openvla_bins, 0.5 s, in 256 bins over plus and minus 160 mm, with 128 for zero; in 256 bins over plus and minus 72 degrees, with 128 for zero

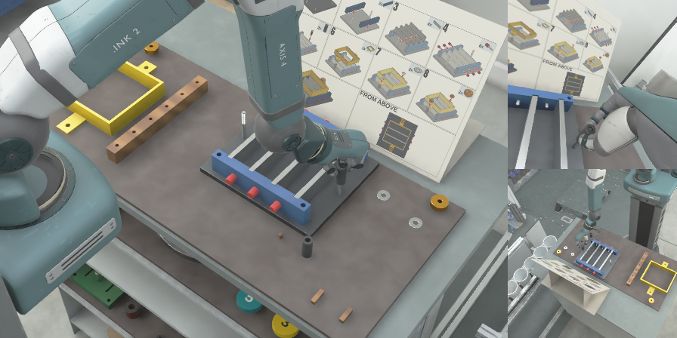R 150 -1 1336, 3 49 87, 96 -25 10, 4, tips 15 34 124, 15 61 125, 7 45 63. Base. Camera 1079, 0 -67 -74

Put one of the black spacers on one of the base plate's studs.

128 144 145 128 127 130 0 128 128 128 128 128 128 128 128 128 128 128 128
